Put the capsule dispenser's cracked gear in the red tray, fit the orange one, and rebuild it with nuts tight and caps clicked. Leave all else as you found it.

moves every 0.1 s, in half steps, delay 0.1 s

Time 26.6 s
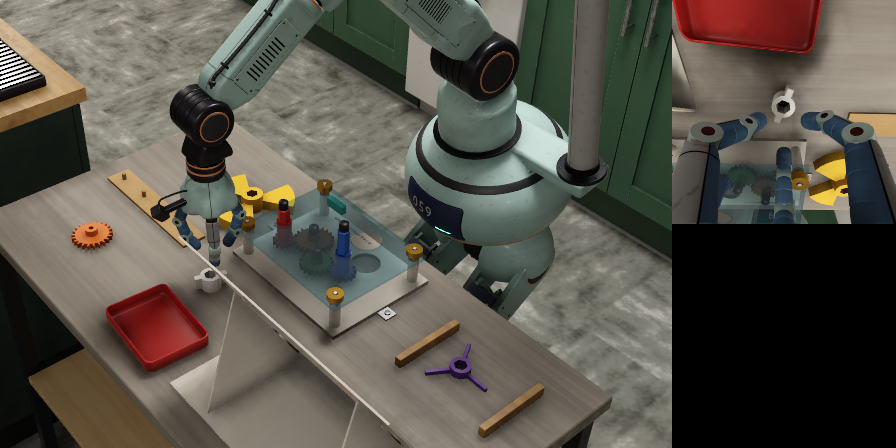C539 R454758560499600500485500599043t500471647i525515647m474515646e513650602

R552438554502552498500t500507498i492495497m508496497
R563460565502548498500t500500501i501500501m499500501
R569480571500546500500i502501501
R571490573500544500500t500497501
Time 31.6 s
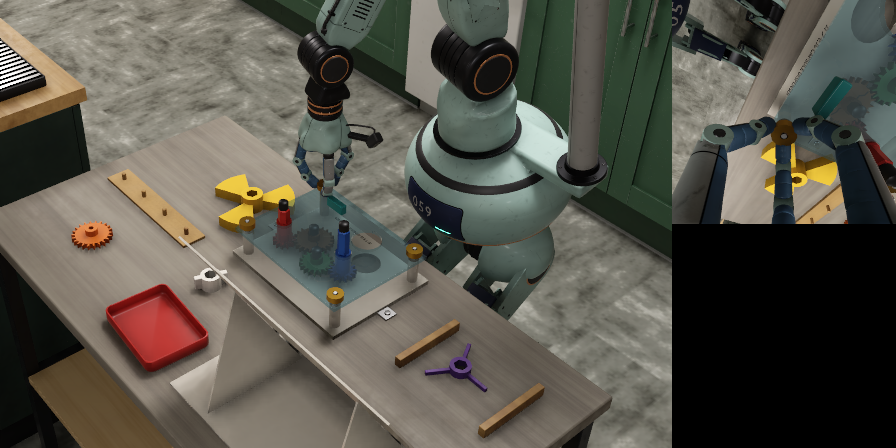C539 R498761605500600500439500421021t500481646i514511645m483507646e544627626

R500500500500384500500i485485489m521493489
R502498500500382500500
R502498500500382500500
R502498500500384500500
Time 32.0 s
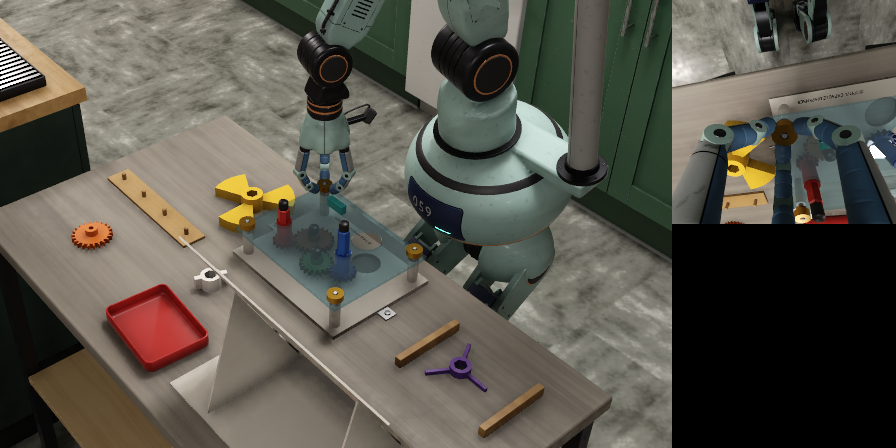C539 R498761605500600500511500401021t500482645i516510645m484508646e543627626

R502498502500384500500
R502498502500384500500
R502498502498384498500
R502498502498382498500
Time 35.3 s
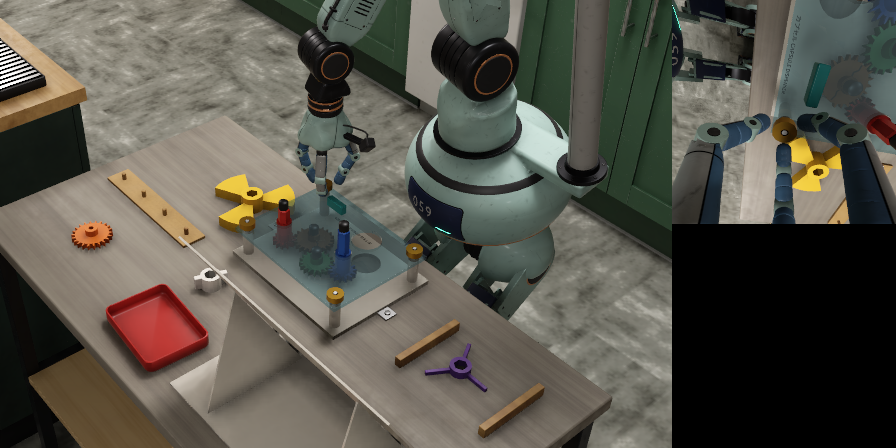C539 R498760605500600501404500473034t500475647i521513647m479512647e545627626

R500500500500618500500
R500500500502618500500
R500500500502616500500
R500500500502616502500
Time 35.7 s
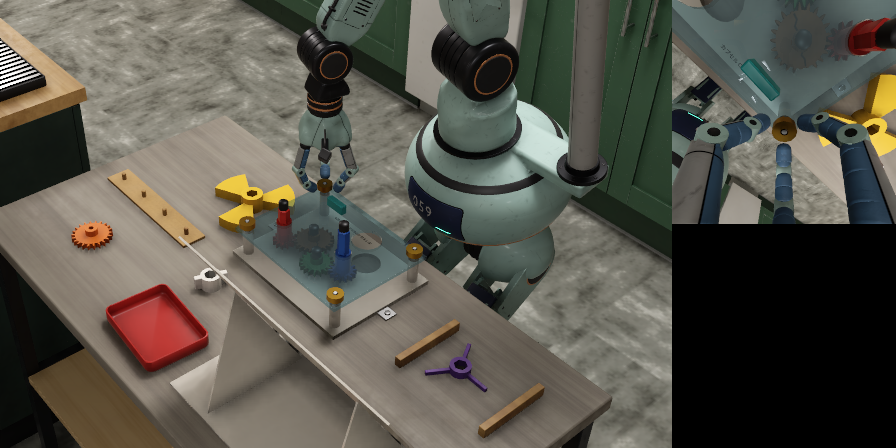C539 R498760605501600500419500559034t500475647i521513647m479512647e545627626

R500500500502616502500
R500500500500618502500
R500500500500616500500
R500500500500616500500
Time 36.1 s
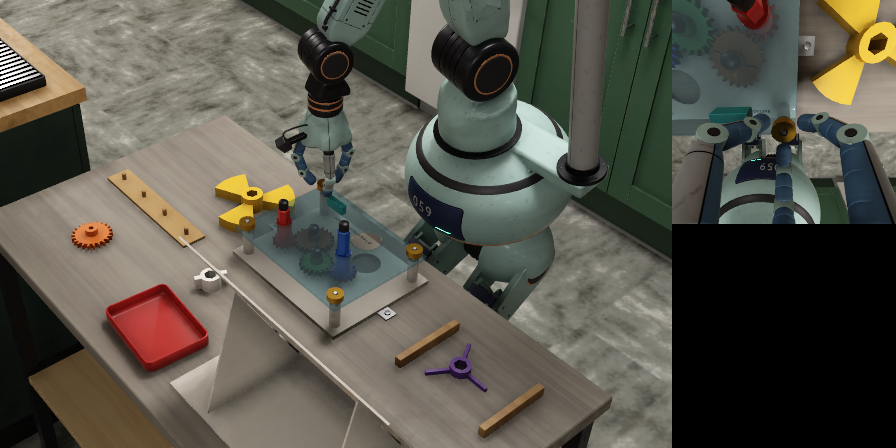C539 R498760605500600500495500600034t500475647i521513647m479512647e545627627

R500504500502616500500t500506500i491495500m505497500
R502508500502618500500
R500510500502592502500t500506500i495497500m505497500
R500506500500542500500t500501499i499499499m505497499
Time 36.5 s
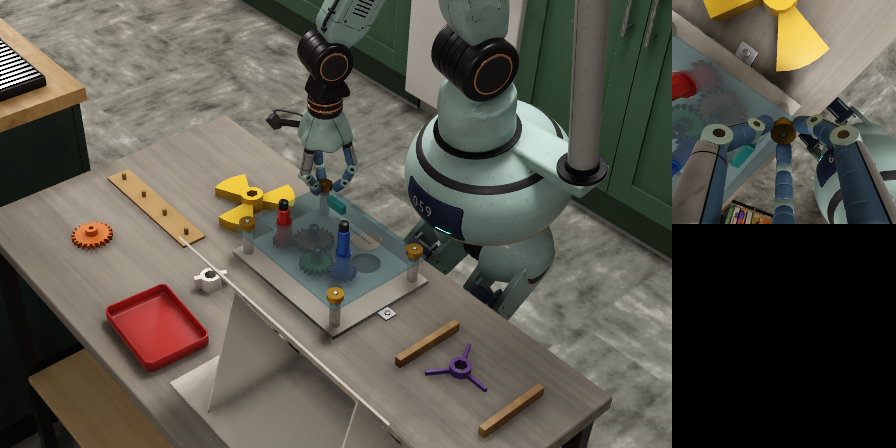C539 R498761605500600500577500564024t500479647i517509648m482510647e544627626

R502502500500484500500t500505498i493497497m505497498
R500500500500426500500t500511495i484492492m512493493
R500500500498394500500t500515494i481490490m516492491
R500500500498384500500t500515493i480489489m518491490
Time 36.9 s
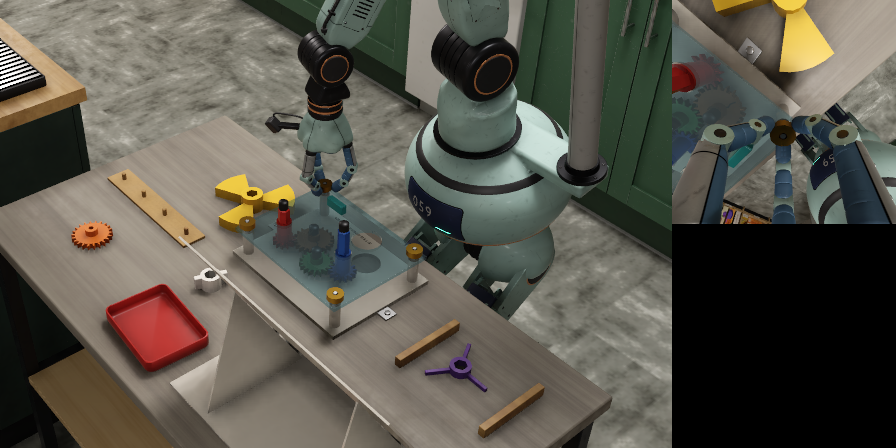C539 R498761605500600500552500585022t500480647i516509647m483509647e544627626

R502500500500384500500t500516492i479489487m520490488
R502500500500382498500t500518491i477488486m522489487
R502500500500382498500
R502498500498384500500
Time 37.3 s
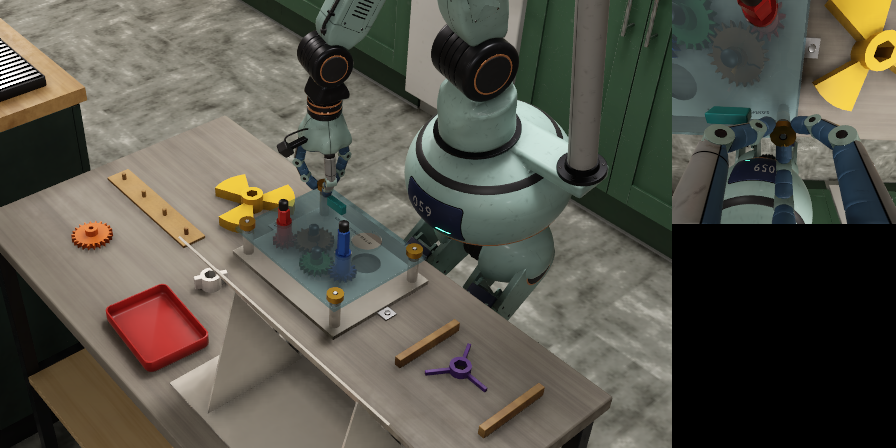C539 R498761605500600500467500594020t500481646i515508647m484509646e543627626

R504498502498382500500
R502500502500384498500
R502500502500384498500
R502498502500384498500
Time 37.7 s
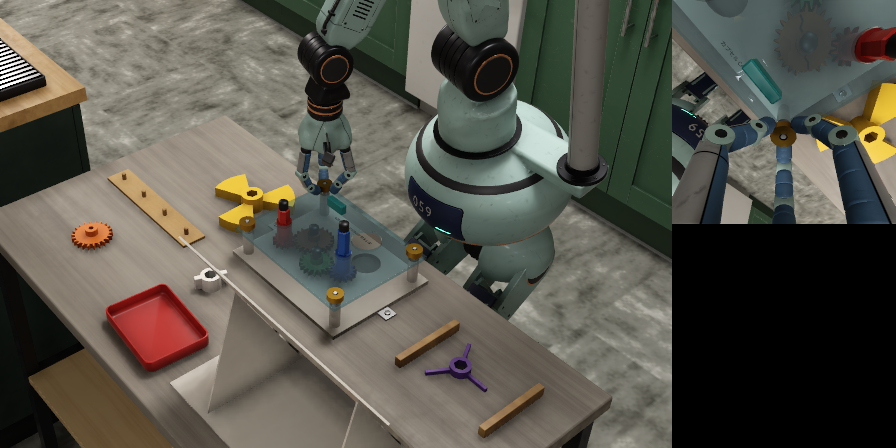C539 R498761605500600500406500533020t500481646i516508647m484509646e543627626

R502498502500382500500
R502500502498384500500
R500498502500384498500
R500498502500382498500
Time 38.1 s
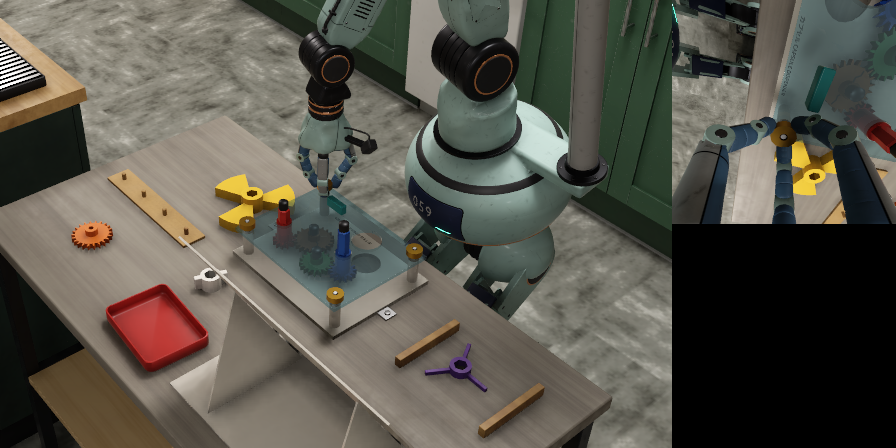C539 R498761605500600500414500448020t500482646i516508647m484510646e544627626

R500500502500382500500
R500500502500382500500
R500498502500382500500
R498500502500384500500
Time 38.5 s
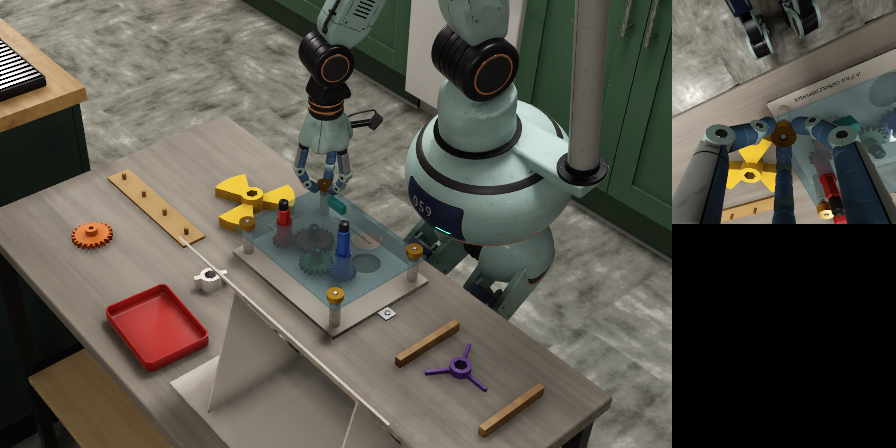C539 R499761605500600500487500401020t500482646i515509647m484509646e544627626

R498498500500382500500
R498498500500382500500
R500500500500382500500
R500500500500384500500
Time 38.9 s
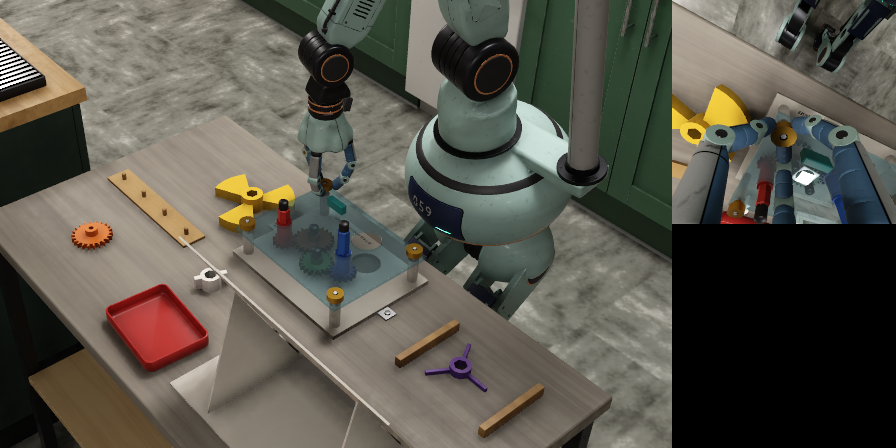C539 R498761605500600500577500436020t500482646i515509647m484509646e544627626

R500498500500382500500
R500498500500382500500
R500500500500410498500
R500500498500456500500
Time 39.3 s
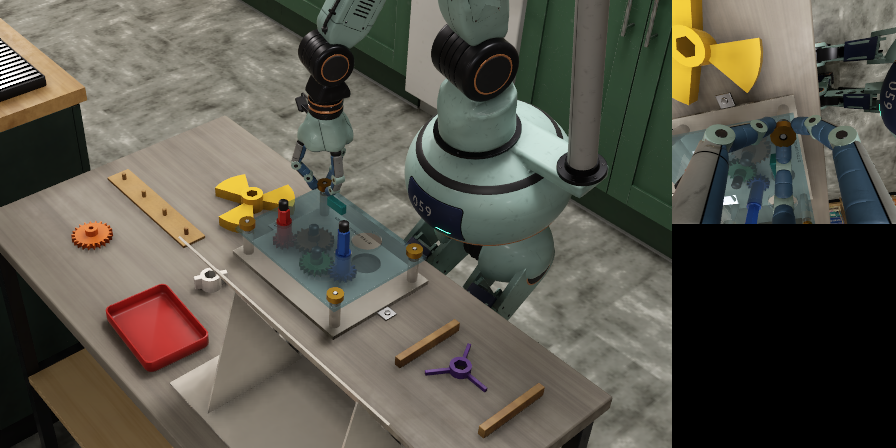C539 R498761606500600500600500506020t500482646i515509647m483509646e544627626

Rt500516492i477488486m523489486
R502500500500500500500
hold
Rt500508496i487494494m512494494
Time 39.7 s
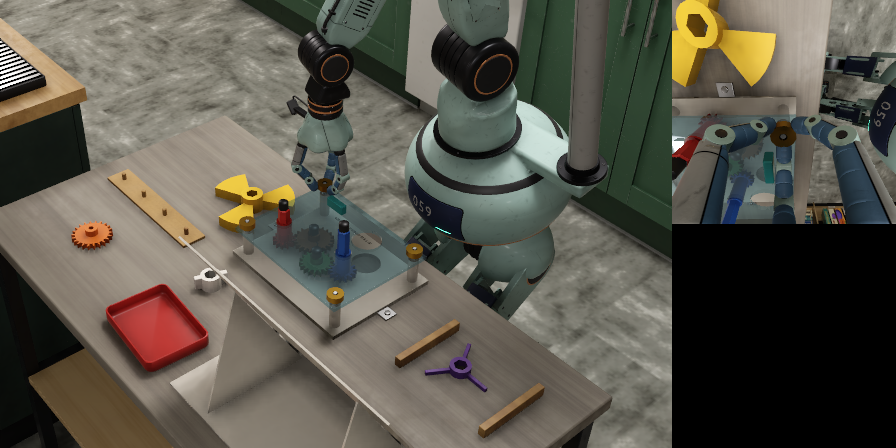C539 R498761605500600500599500517020t500482646i515508647m484509646e544627626

Rt500501500i499500500m500500501
Rt500498500i502501500m498501500
Rt500496500i503502500m497502500
Rt500495499i506504499m496503499
Rt500495499m496503499
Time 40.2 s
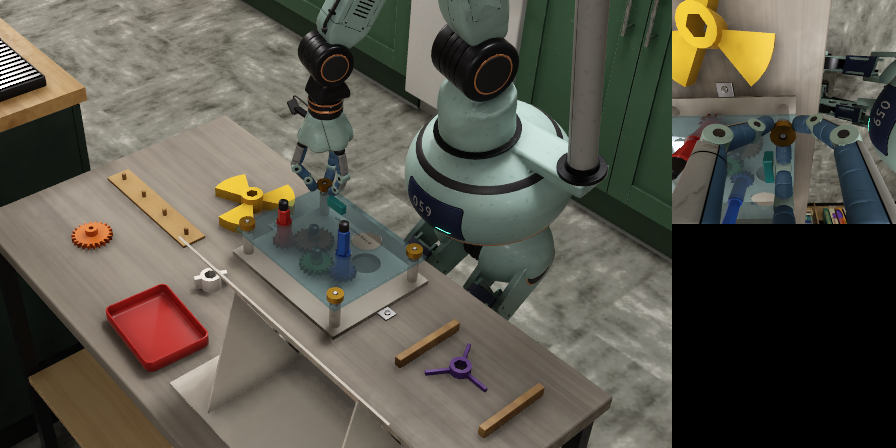C539 R498761605500600500599500516026t500479647i517509647m482510647e544627626

Rt500498500m498502500
Ri501501500
R500496500500526500500
R500490500500574500500
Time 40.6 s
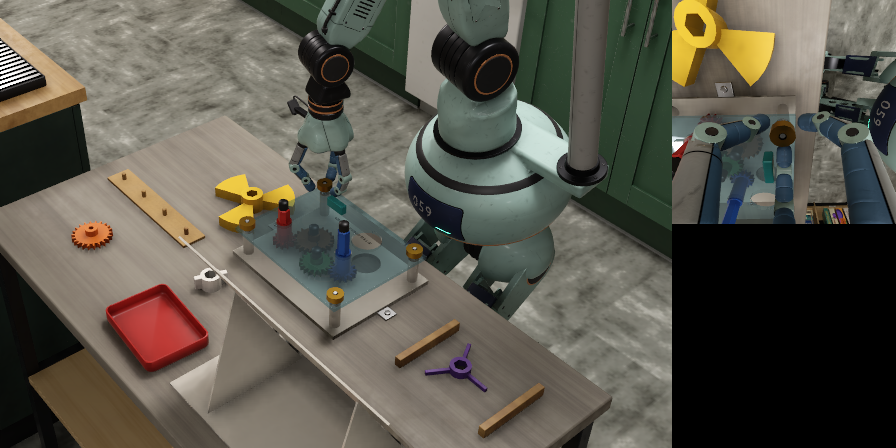C539 R499761605500600500599500514035t500475646i522513646m478513646e544627626

R498490500500606500500
R500496500502614500500
R500500498502618500500
R500500498502618500500
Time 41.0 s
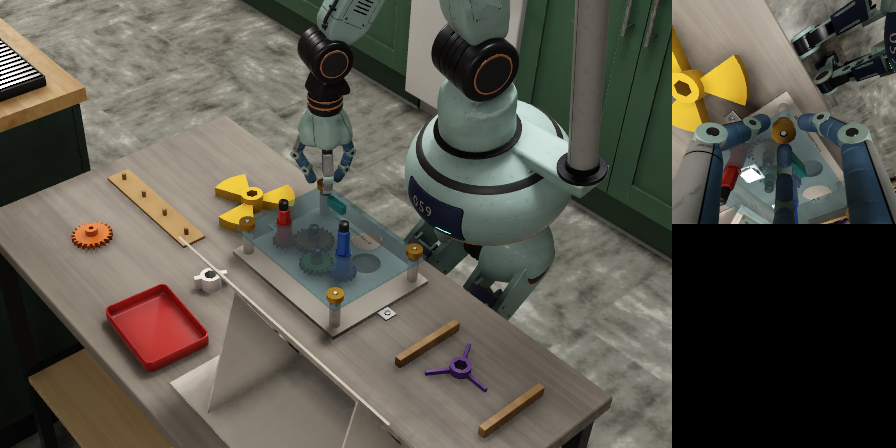C539 R498759605500600500586500449034t500475646i522513646m479513646e545627627

R500500500500616500500
R500500502500616502500
R500500500502618500500
R500500500502616500500
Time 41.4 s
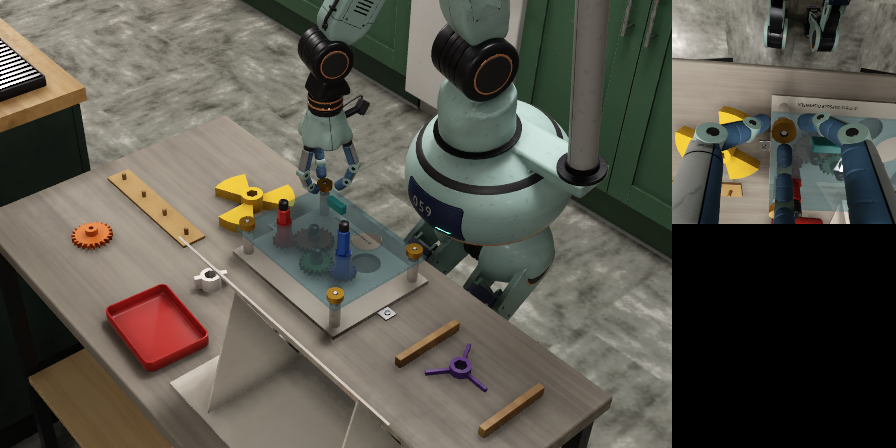C539 R498760605500600500503500400034t500475646i522513646m479513646e545627627

R500500500502618500500
R500500500500616500500
R500500500500616502500
R500500500502618502500
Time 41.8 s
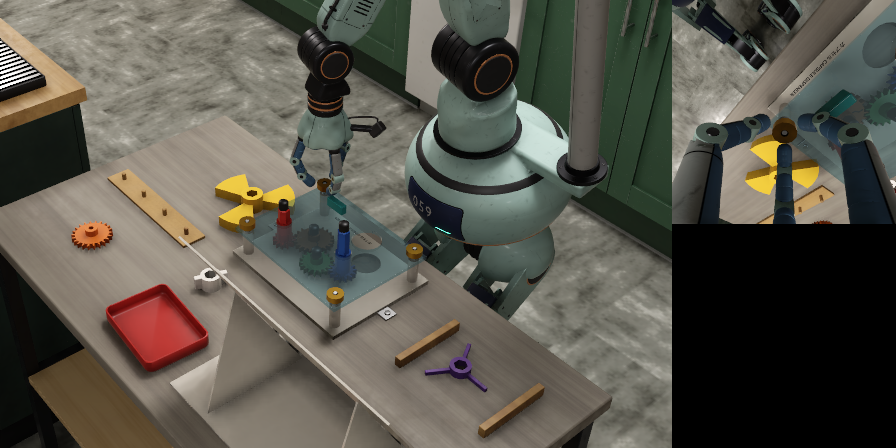C539 R498760605500600500432500426034t500475646i522513646m479513646e545627627

R500500500500618500500
R500500500500616500500
R500500500500616500500
R500500500500616500500
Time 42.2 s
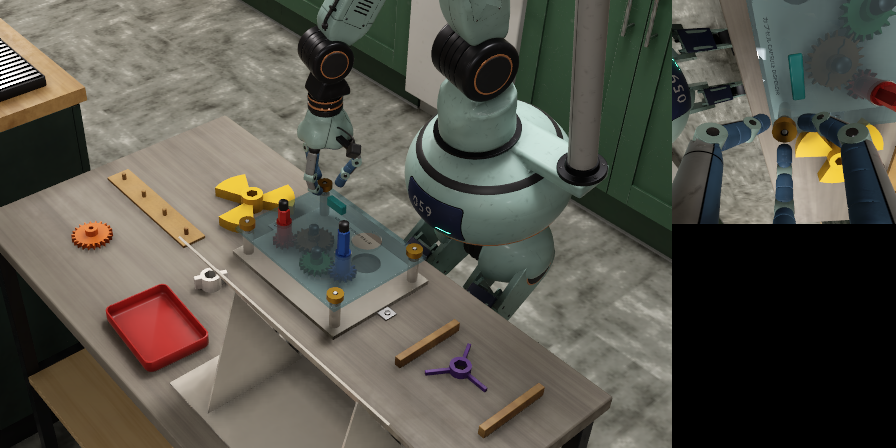C539 R498760605500600500402500518034t500475646i522513646m479513646e545627627

R500500500502616500500
R500500500502618500500
R500500500502616502500
R500500500502618502500
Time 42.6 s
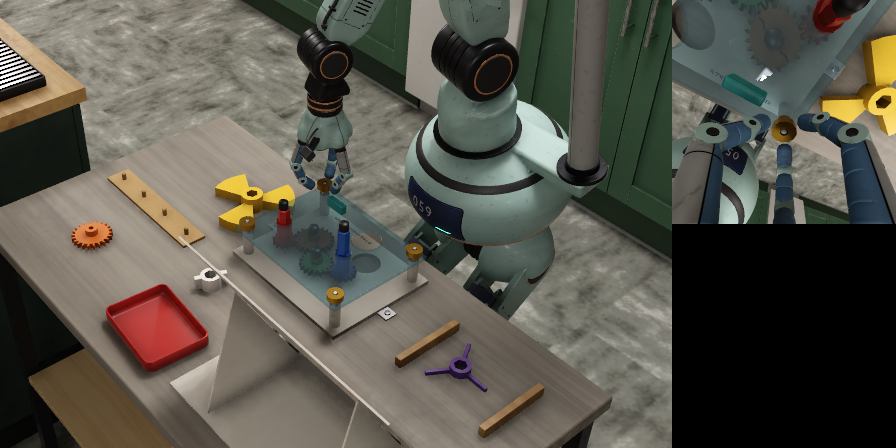C539 R498760605500600500452500588034t500475646i522513646m479513646e545627627

R500500500500616500500
R500500500500618500500
R500504500502618500500t500511500i490494500m509494500
R500508500502616502500t500504499i495497498m505497498
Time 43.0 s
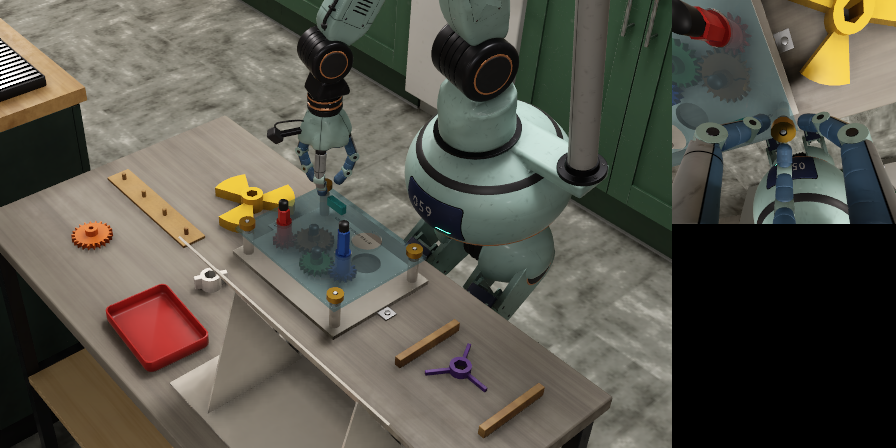C539 R498760605500600500527500596034t500475646i522513646m479513646e545627627

R500508500500588502500t500503500i497498500m503498500
R502506500500542500500t500503499i496499499m503497499
R500502500500484500500t500511496i488494495m510492495
R500500500500428500500t500512495i487493494m512492494
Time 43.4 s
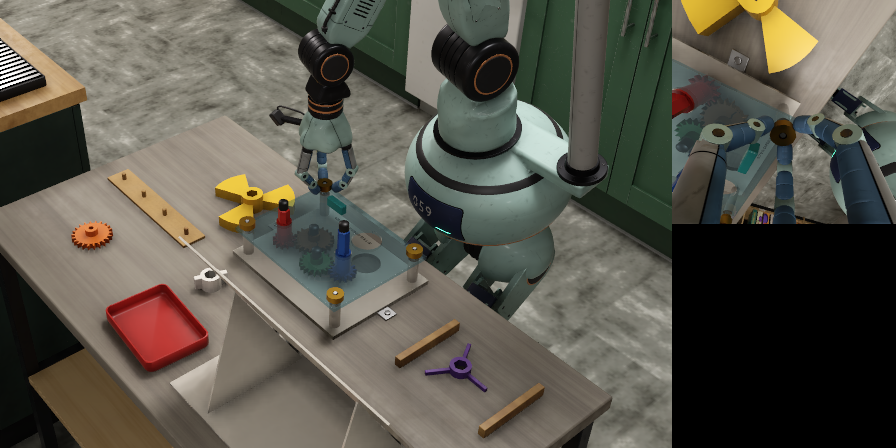C539 R498761605500600500579500562024t500479647i517510646m483511646e544627626

R500500500500394500500t500512495i487491493m514492493
R500500500500382498500t500514494i486489492m516491492
R500500500498382498500t500515493i484488490m517490490
R500500500498384500500t500517492i482487488m518488489
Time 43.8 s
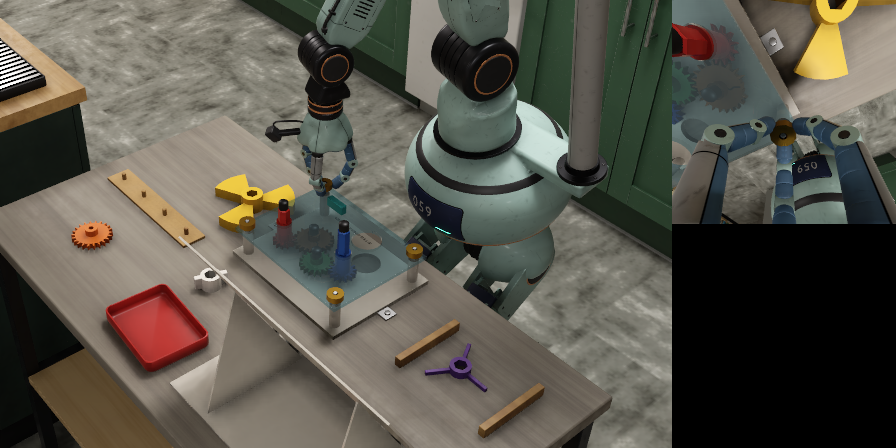C539 R498761605500600501521499598021t500481646i515510646m485510646e544627626

R502500500498384500500i481486487m519487488
R502500500500384500500
R502500500500382500500
R502500500500382498500
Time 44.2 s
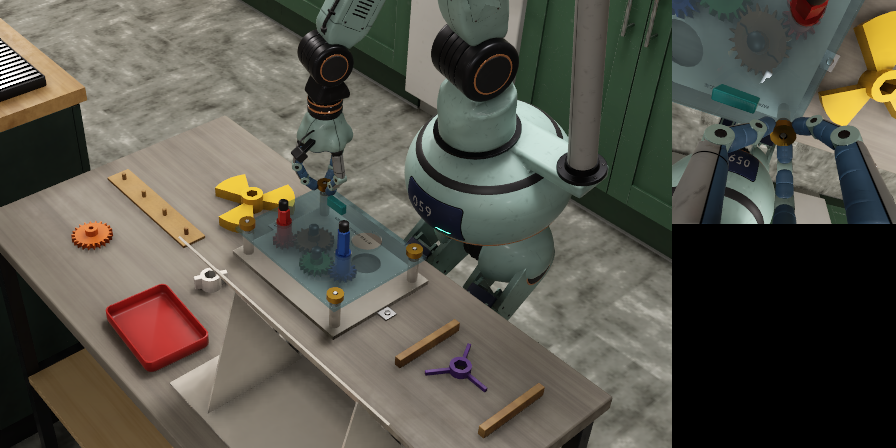C539 R498761605500600500438500578020t500481646i515509646m485510646e544627626

R502500500500384498500
R502500500498384498500
R502500502498382498500
R502500502500382500500
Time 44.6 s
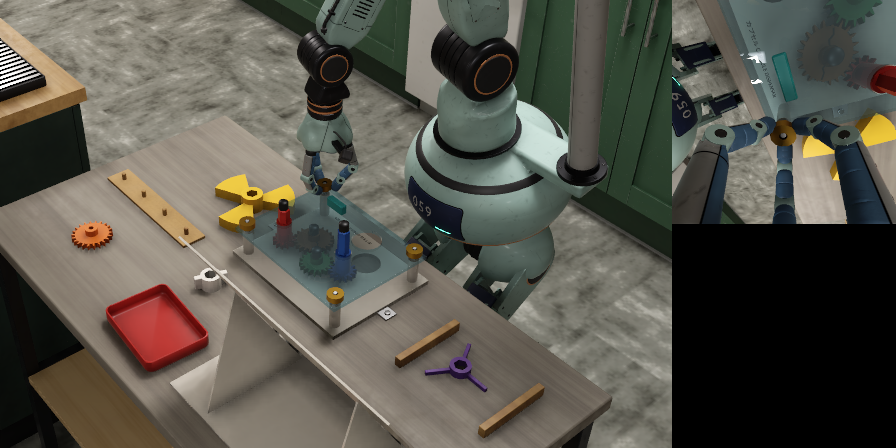C539 R498761605500600500400500500020t500481646i515510646m485510646e544627626

R502500502500384500500
R502500502500382500500
R502500502500382498500t500517491i482485487
R502500502500382498500
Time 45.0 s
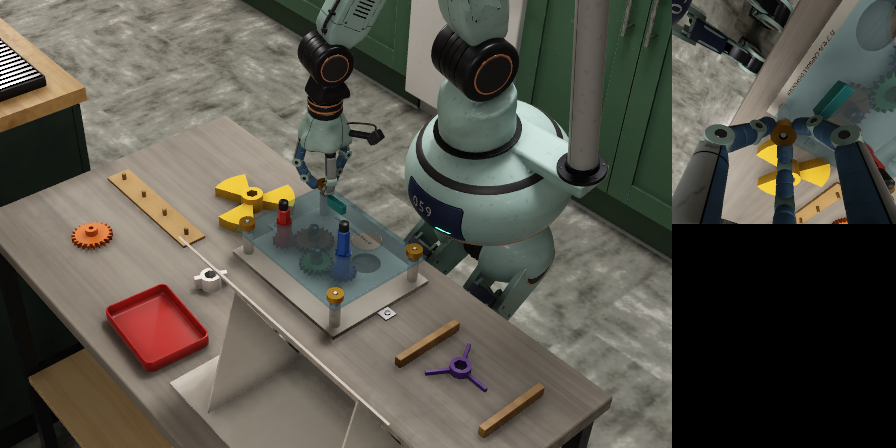C539 R498761605499600500437500422020t500481646i515510646m485510646e544627626

R502500502498384500500
R502500502498382500500
R500500502500384500500
R500500502500384500500
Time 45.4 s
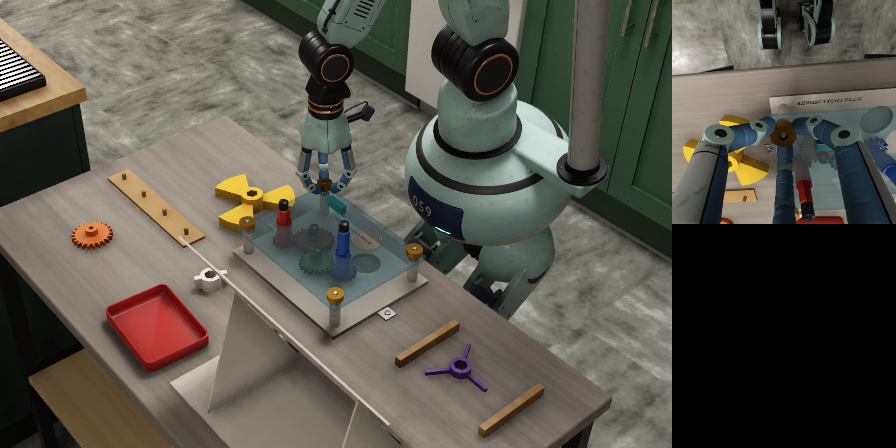C539 R498761605500600500521500402020t500482646i515510646m485510646e544627626

R500498502500384500500
R500500502500384498500t500517492i482484488m518486489
R500500502500382498500
R500498502500382500500
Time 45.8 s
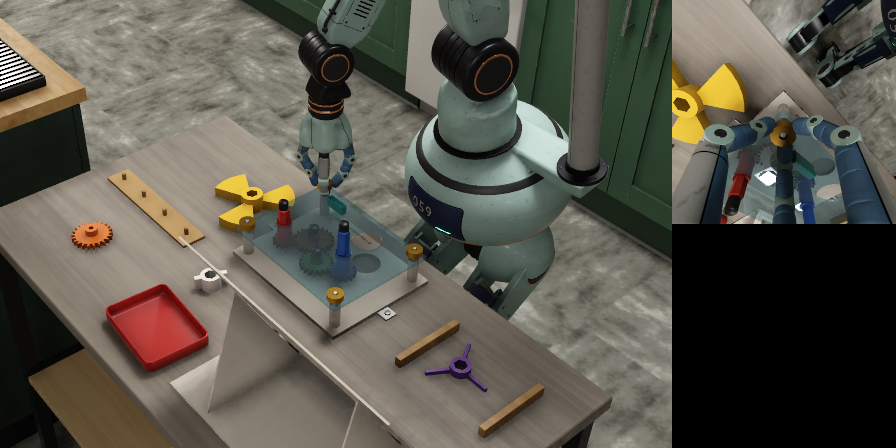C539 R499761605500600500589500454020t500481646i515509646m485510646e544627626

R500500502498410500500
R498500500500458500500
Rt500515493i486486490m515489491
R500500500500498500500t500517492i484484488m517488489
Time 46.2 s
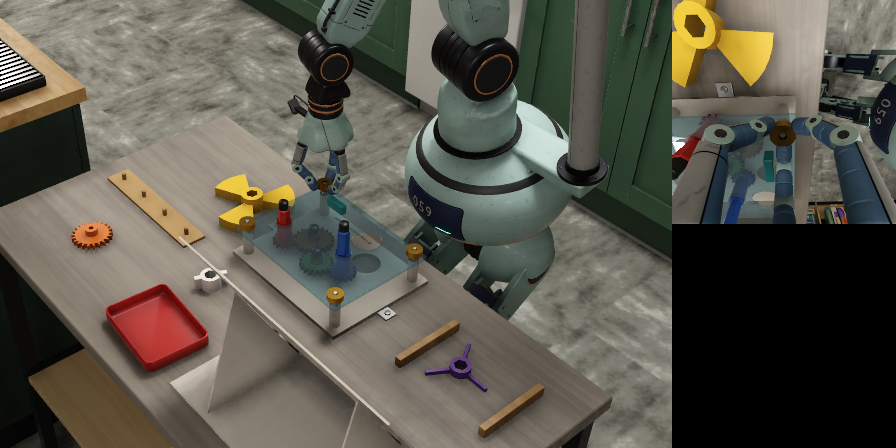C539 R499761605500600500599500517020t500481646i515509646m485509646e544627626

Rt500518491i483484487m518487488
Rt500515493i486485490m515489491
Rt500513494i489488492m512491493
Rt500507497i494494496m506495497
R498500500t500501500i499500500m501500500
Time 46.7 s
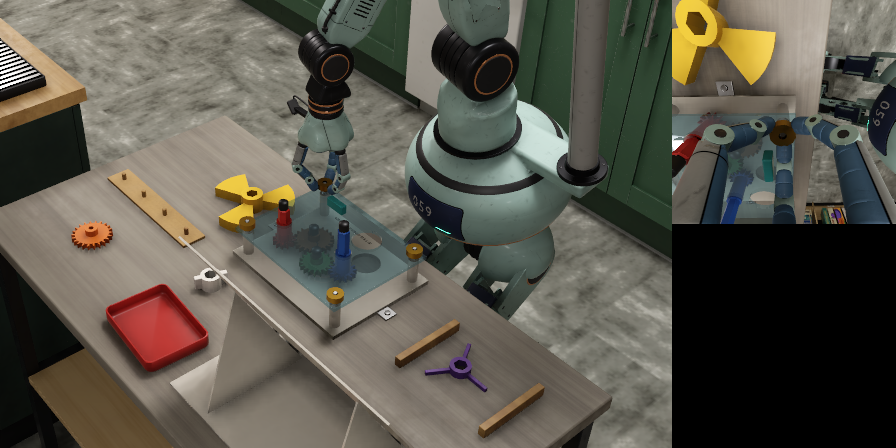C539 R498761605500600500599500517023t500480647i516510646m484510647e544627626

Rt500498500i501501500m498501500
Rt500496500i503502500m497502500
Rt500496500i504501500m496501500
Rt500497500m497501500
Ri502501500
Ri502501500m499501500
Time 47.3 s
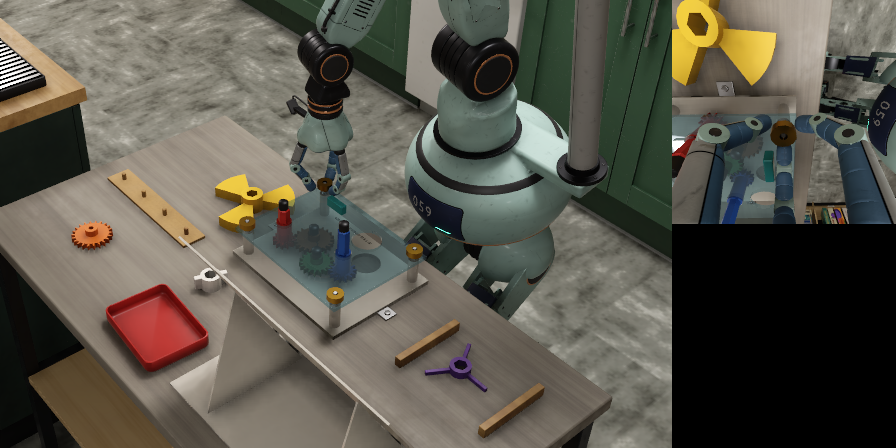C539 R498761605500600500599500517031t500476647i520511646m480512646e544627626

R500496500500528500500m499501500
R500492500500574500500i501501500
R500492500500606500500m499500500
R500494500502616500500
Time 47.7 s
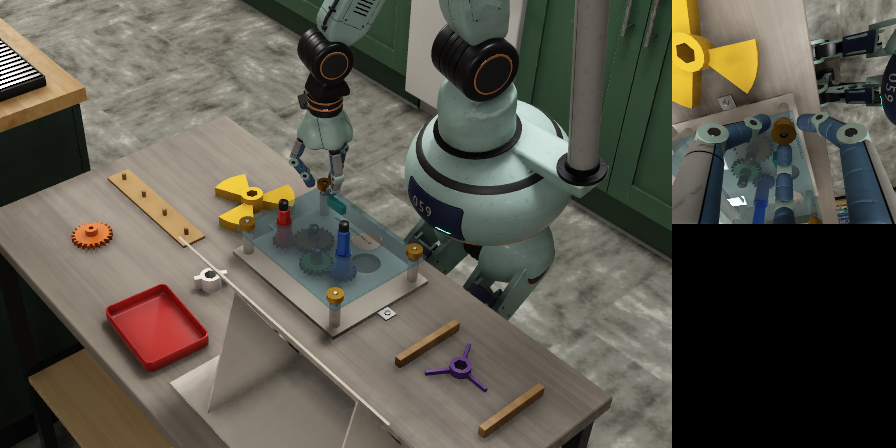C539 R498760605500600500598500480033t500475647i521512646m479513646e545627626

R500498500502616500500
R500500500502616500500
R500500500502618500500
R500500500500616502500
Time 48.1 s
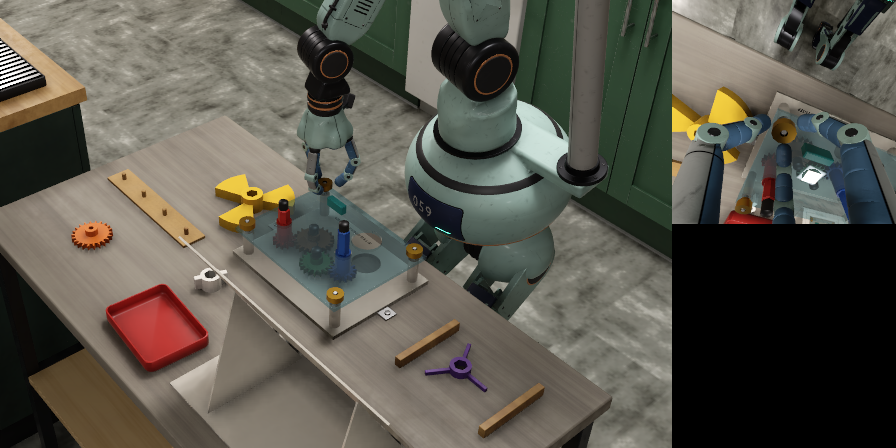C539 R498759605500600500547500412033t500475647i521512646m479512647e545627627

R500500500500618502500
R502500500502616500500
R500500500502618500500
R500500500500616500500
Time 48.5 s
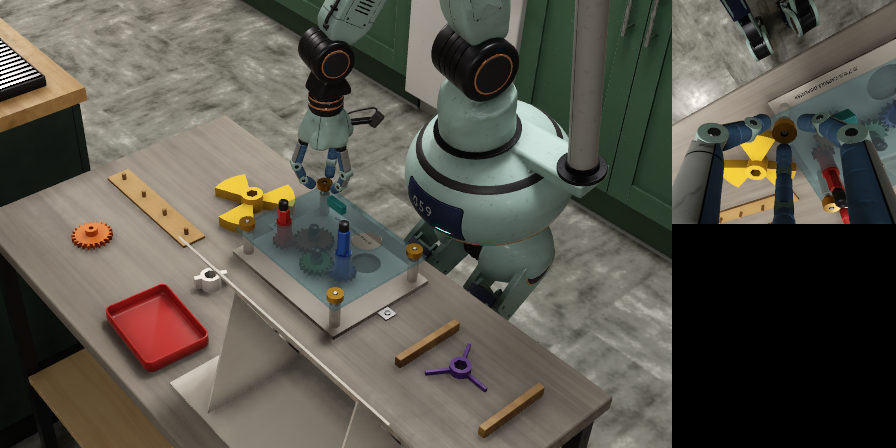C539 R499759605500600501460501408033t500475647i521512646m479512647e545627627

R500500500500616500500
R500500500500618500500
R500500500500618500500
R500500500502618500500
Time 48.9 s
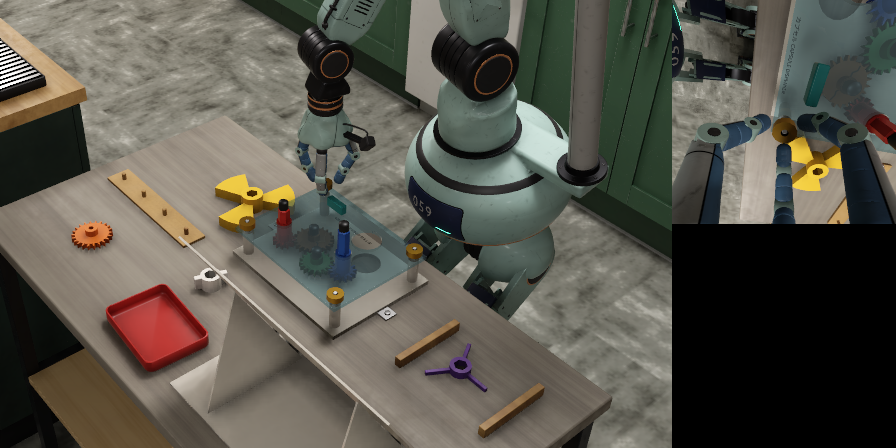C539 R498759605500600500404500473033t500475647i521512646m479512647e545627627

R500500500502618500500
R500500500500616502500
R500500500500616502500
R500500500502616500500
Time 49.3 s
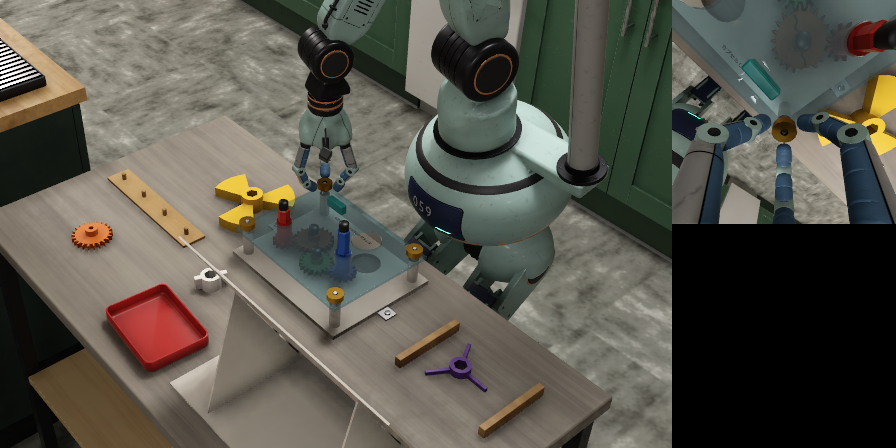C539 R498759605500600500426500567033t500475647i521512646m479512647e545627627

R500500500502616500500
R500500500500618500500
R500500500500616500500
R500500500502616500500
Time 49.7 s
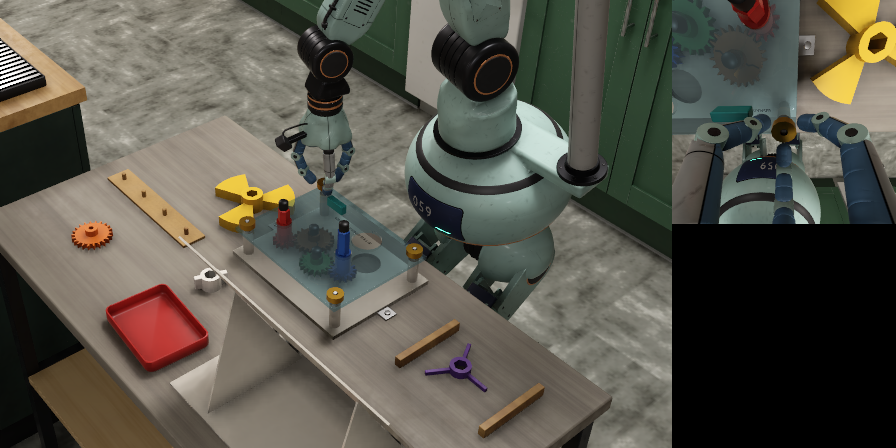C539 R498759605500600500506500600033t500475647i521512646m479512647e545627627

R500504500502616502500t500505500i491495500m509495500
R500508500502616502500
R500508500500590500500t500505500i496497500m505497500
R500506500500544500500t500501499i499499499
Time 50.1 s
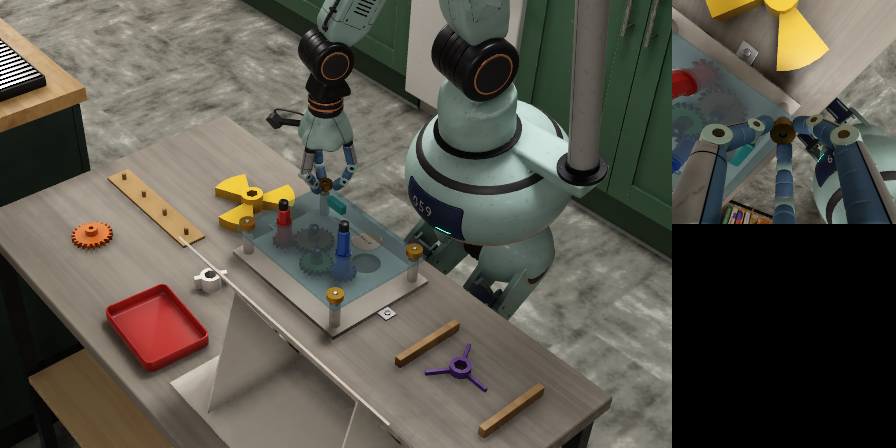C539 R498760605500600500576500565024t500479647i516509647m484511648e544627626

R500504500500484500500t500507497i491495495m509493495
R500502500500426500500t500514493i483491490m517488489
R498500500500392500500t500518492i478488487m522486486
R498500498500384500500t500516493i482488489m520489488
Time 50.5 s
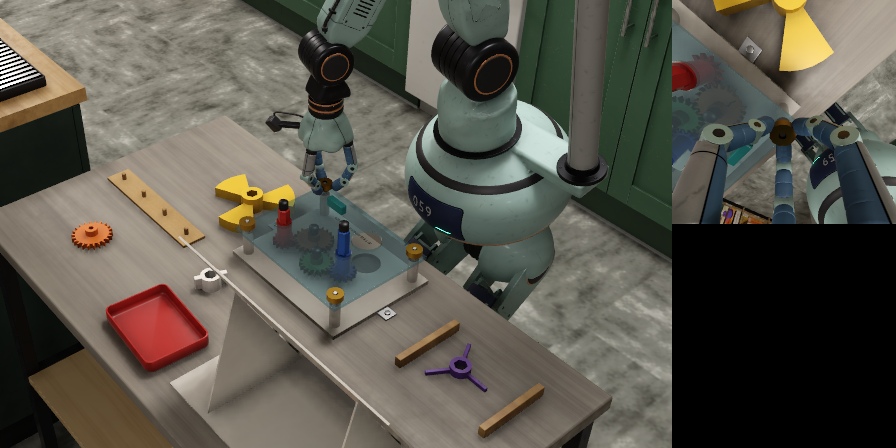C539 R498761606500600500552500586021t500480646i514510646m484509646e544627626

R500500498498384500500t500517492i481486488m521488487
R500500500498382498500t500516492
R500500500500384498500
R502500500500384500500i482485488m521487487
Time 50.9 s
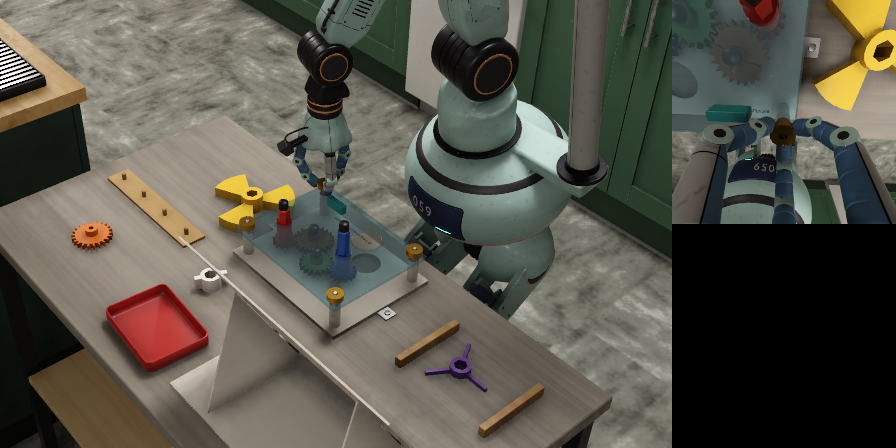C539 R498761605500600500456500590020t500481646i514510646m485509646e544627626

R502500500498382500500
R502500500498382498500
R502500500500382498500
R502500500500382500500
